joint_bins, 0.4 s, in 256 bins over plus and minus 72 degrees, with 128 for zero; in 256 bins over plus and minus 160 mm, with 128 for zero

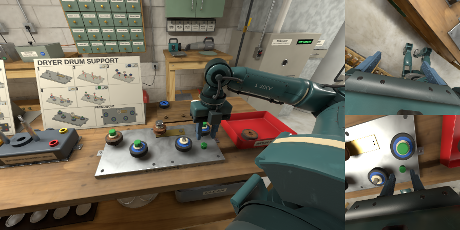R joints 92 87 -78 131 -80 101 -108, 307 -346 75, -1 1 -100, -47 -88 0, 40. L joints -6 131 43 107 140 -103 42, 309 271 302, 0 1 -100, 0 -100 -1, 110. Torso joints 263. Base. Head -37 34. Camera 100 -53 389, 66 -49 -56, -60 -80 0

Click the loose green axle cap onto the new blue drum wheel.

122 130 124 130 122 121 127 92 128 128 128 128 128 128 128 255 128 128 128 128 128 128
